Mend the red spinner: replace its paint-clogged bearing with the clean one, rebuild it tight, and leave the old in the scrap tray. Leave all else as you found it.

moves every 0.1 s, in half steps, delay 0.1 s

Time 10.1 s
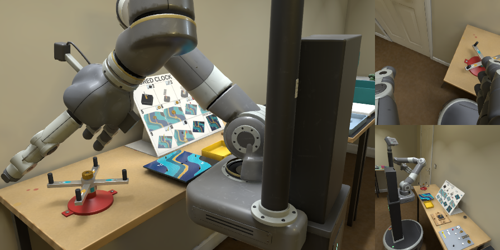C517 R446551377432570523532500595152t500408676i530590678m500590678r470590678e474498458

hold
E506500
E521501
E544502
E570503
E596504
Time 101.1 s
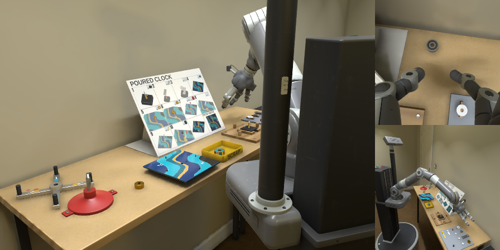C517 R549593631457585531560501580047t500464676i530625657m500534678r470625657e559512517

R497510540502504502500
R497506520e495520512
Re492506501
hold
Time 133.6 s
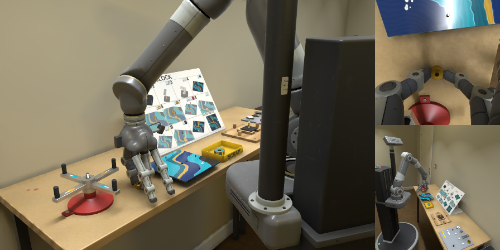C517 R463611462500600500567500425022t500476675i530616664m500520677r470616664e537477448

Ri500505496r500507494
Ri500507494r500508494
Rr500507494
hold
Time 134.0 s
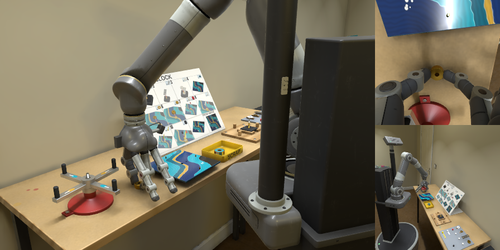C517 R463611462500600500567500425022t500476675i530623658m500520677r470624658e537477448

hold
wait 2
R500486500
R502470498
R506456494500496500500
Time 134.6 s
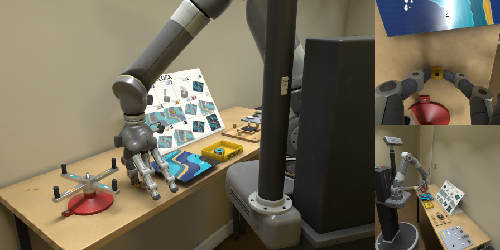C517 R463609462500600500567500425022t500476675i530624657m500521677r470626656e539476448

R513446489500492500500
R521432481500488500500
R528424476500484500500
R530424468500478498500
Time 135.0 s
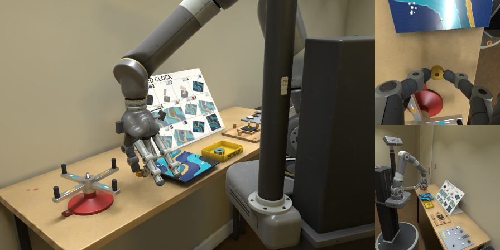C517 R467595459499600500572501431022t500476675i530625657m500521677r470626656e551472444

R527432462500474498500
R512458471500480498500
R501486484500488498500
R493500489498492500500
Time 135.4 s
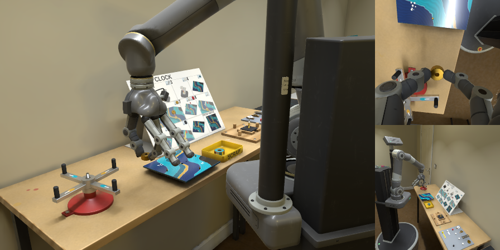C517 R471583452500600501581501442022t500476675i530625657m500521677r470626656e559471441

R493500490498494500500
R497500492500494500500
R497502492500494498500
R495502492500494498500e493502510
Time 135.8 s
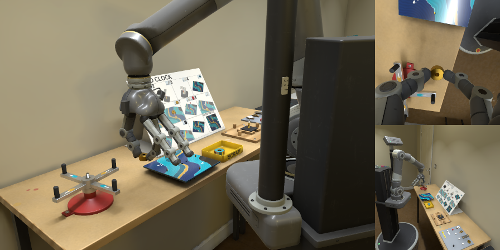C517 R470584450500600500585500447022t500476675i530625657m500521677r470626656e558471441

R495500492500492500500e497502516
R495498492500492502500e499500516
R493496489500492502500e499500516
R493498489500492500500e495502516
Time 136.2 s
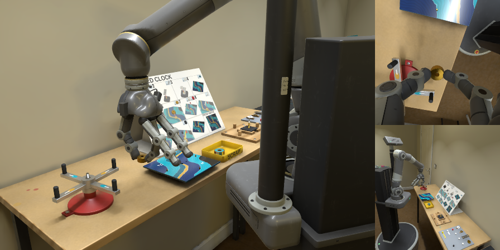C517 R469584448500600500587500452022t500476675i530625657m500521677r470626656e557471444

R495500490500492500500e495502514
R495500490500492500500e495502514
R495498492500494500500e497502516
R473498490498492500500e476508536
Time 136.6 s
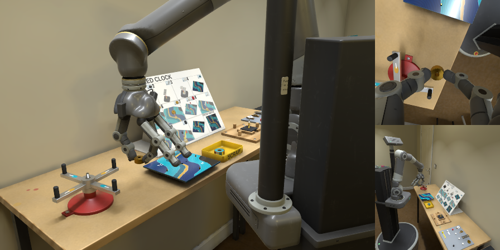C517 R467583446500600501590500457022t500476675i530625657m500521677r470626656e556471447

R439500490498488500500e444520564
R415502488500484500500e421532571
R405500488500484500500
R405498486500484502500
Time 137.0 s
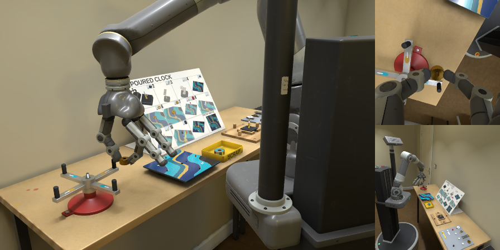C517 R453583444501600500594499466022t500476675i530625657m500521677r470626656e540478462

R411502488500484502500
R427508489500488502500
R456518493500492502500
R482520497
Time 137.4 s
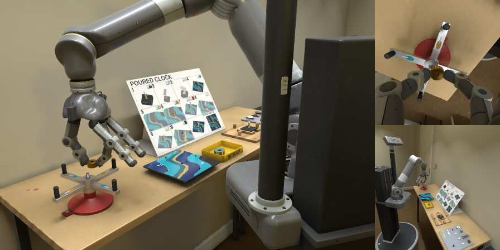C517 R434585441501600500597499476022t500476675i530625657m500521677r470626656e525487466

R496512502
hold
hold
hold
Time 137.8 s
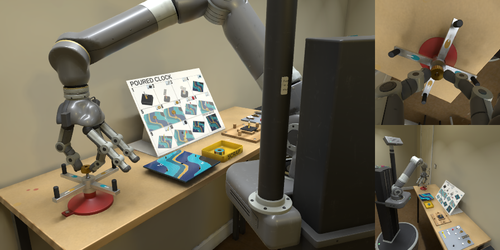C517 R433587441500600500597500477022t500476675i530625657m500521677r470626656e524488467

R502498498
R504500498
hold
hold
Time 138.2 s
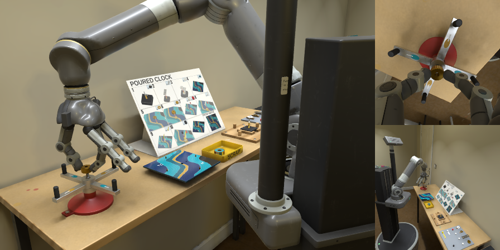C517 R434587441500600500597500477022t500476675i530625657m500521677r470626656e524487467

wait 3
R500498502
hold
hold
R500500500
